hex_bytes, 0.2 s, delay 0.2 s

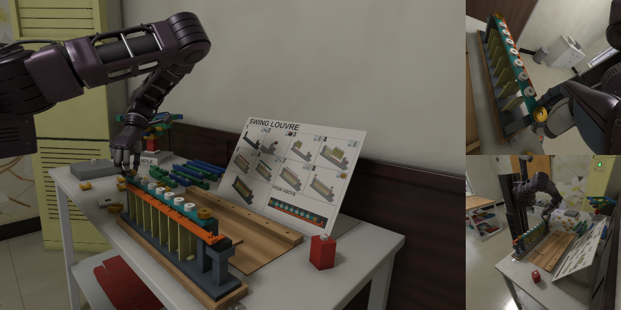R -264 217 710, 0 100 0, -24 -1 -97, 28, tips 12 19 104, 20 59 105, 5 60 106, -9 34 54, -18 33 49. Base. Camera 1143, 1 23 97, 100 -2 0

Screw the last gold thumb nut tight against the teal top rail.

8018057FB805809837ECF7FC8207FE7FA7E480180082D7F7800800800800800800800800800
